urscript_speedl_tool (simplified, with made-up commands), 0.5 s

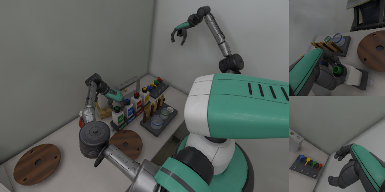R 249 340 907, 0 100 0, -74 0 67, 53, tips 15 13 124, 24 80 126, 7 81 125, -10 40 66, -22 39 59. L -122 616 528, 0 100 1, -100 0 -6, 31, tips 18 -22 124, 25 -69 126, 6 -67 125, -10 -43 56, -22 -42 51. Base. Camera 800, 5 69 72, 100 -7 0

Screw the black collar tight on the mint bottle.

right: speedl(in_tool([0.000, 0.000, 0.000, 0.00, 0.00, 0.00]), a=5)
right: rq_move(115)
right: set_thumb([0.000, 0.000, 0.000])
right: set_index([0.000, 0.000, 0.000])
right: set_middle([0.000, 0.000, 0.000])
right: set_ring([0.000, 0.000, 0.000])
right: set_little([0.000, 0.000, 0.000])
left: speedl(in_tool([0.001, -0.001, 0.000, 0.00, 0.00, -0.08]), a=5)
left: rq_move(143)
left: set_thumb([0.008, 0.039, 0.006])
left: set_index([0.003, -0.028, 0.004])
left: set_middle([0.000, -0.025, 0.005])
left: set_ring([0.000, 0.003, 0.002])
left: set_little([0.000, 0.000, 0.000])
set_base([0.000, 0.000, 0.000])
